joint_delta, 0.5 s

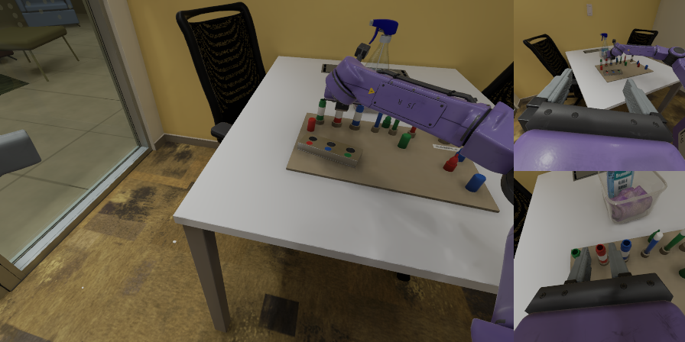R joints 126 52 59 81 36 77 49, 701 -453 832, 69 -49 -53, -58 -81 0, 34. L joints 121 87 109 134 111 43 -16, 378 139 1024, 57 -82 -8, -81 -55 -20, 94. Torso joints 400. Base. Camera 131 -25 1126, 73 -22 -65, -29 -96 0

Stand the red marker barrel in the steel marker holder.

R451486505449506446519500
